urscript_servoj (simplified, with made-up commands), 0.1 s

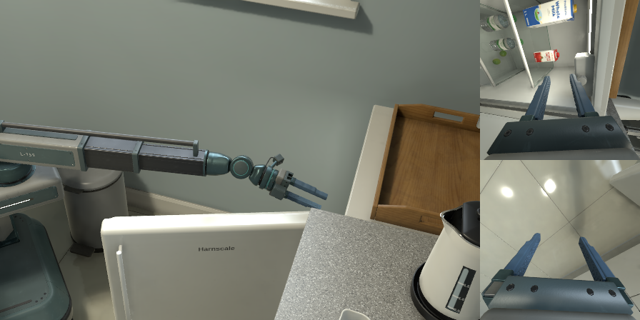R joints -14 155 191 0 -90 14, 775 5 556, 0 0 -100, 0 100 0, 80. L joints 56 132 167 35 -18 -128, 606 912 733, 68 69 -25, 20 16 97, 40. Torso joints 305. Camera 1568 128 1888, -67 37 -64, 46 89 3
right: servoj([-0.2359, 0.155, 0.191, -0.0001, -1.5717, 0.2359])
right: rq_move(0)
left: servoj([0.9731, 0.132, 0.167, 0.6090, -0.3126, -2.2367])
left: rq_move(129)
set_torso([0.305])

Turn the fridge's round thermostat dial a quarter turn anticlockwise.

left: servoj([0.9537, 0.139, 0.173, 0.8468, -0.2394, -2.4678])
left: rq_move(138)
